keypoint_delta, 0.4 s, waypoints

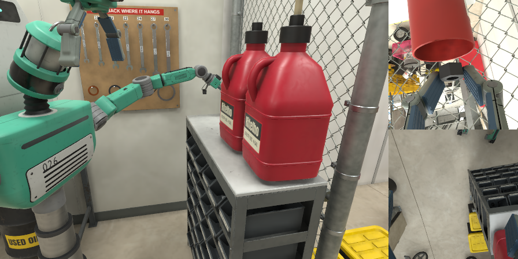R -155 27 395, 0 100 0, 17 0 98, 116. L 202 273 1434, 77 61 16, -20 0 98, 25. Base. Camera 633, 0 34 94, 100 0 0

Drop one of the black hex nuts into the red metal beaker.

R500500500 L499499498502499487497499512 B500500500
